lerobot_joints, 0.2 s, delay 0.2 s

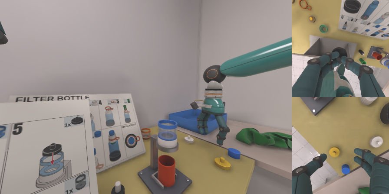R joints 94 72 -84 88 97 -76 41, 533 -317 107, 0 1 -100, 100 -8 0, 68, tips 0 -43 145, 12 42 146, -12 42 146. L joints 110 85 -62 120 -61 101 10, 367 240 332, -2 -3 -100, 59 -80 1, 2, tips 0 10 146, 12 -11 147, -12 -8 147. Torso joints 452. Base. Camera 196 -12 282, 99 -13 -7, -13 -99 0
{"right_j1.pos": 93.8, "right_j2.pos": 71.7, "right_j3.pos": -84.3, "right_j4.pos": 88.3, "right_j5.pos": 97.1, "right_j6.pos": -75.8, "right_j7.pos": 40.8, "right_grip.pos": 54, "right_thumb_x.pos": 0.0, "right_thumb_y.pos": -43.0, "right_thumb_z.pos": 145.4, "right_index_x.pos": 11.5, "right_index_y.pos": 42.0, "right_index_z.pos": 146.2, "right_middle_x.pos": -11.5, "right_middle_y.pos": 42.0, "right_middle_z.pos": 146.1, "left_j1.pos": 109.6, "left_j2.pos": 85.5, "left_j3.pos": -61.6, "left_j4.pos": 119.5, "left_j5.pos": -60.9, "left_j6.pos": 101.2, "left_j7.pos": 10.4, "left_grip.pos": 2, "left_thumb_x.pos": 0.0, "left_thumb_y.pos": 9.5, "left_thumb_z.pos": 145.9, "left_index_x.pos": 11.5, "left_index_y.pos": -11.1, "left_index_z.pos": 146.9, "left_middle_x.pos": -11.5, "left_middle_y.pos": -8.5, "left_middle_z.pos": 146.9, "t1.pos": 452.0, "forward.pos": 0.0, "left.pos": 0.0, "turn_left.pos": 0.0}

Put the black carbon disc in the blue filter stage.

{"right_j1.pos": 93.8, "right_j2.pos": 71.7, "right_j3.pos": -84.3, "right_j4.pos": 88.4, "right_j5.pos": 97.2, "right_j6.pos": -75.8, "right_j7.pos": 40.8, "right_grip.pos": 54, "right_thumb_x.pos": 0.0, "right_thumb_y.pos": -42.9, "right_thumb_z.pos": 145.5, "right_index_x.pos": 11.5, "right_index_y.pos": 41.7, "right_index_z.pos": 146.2, "right_middle_x.pos": -11.5, "right_middle_y.pos": 42.1, "right_middle_z.pos": 146.1, "left_j1.pos": 114.3, "left_j2.pos": 66.7, "left_j3.pos": -62.5, "left_j4.pos": 111.4, "left_j5.pos": -63.0, "left_j6.pos": 101.9, "left_j7.pos": 10.8, "left_grip.pos": 0, "left_thumb_x.pos": 0.0, "left_thumb_y.pos": 5.0, "left_thumb_z.pos": 143.9, "left_index_x.pos": 11.5, "left_index_y.pos": -7.4, "left_index_z.pos": 145.7, "left_middle_x.pos": -11.5, "left_middle_y.pos": -5.9, "left_middle_z.pos": 146.0, "t1.pos": 451.9, "forward.pos": -0.1, "left.pos": 0.1, "turn_left.pos": 0.0}
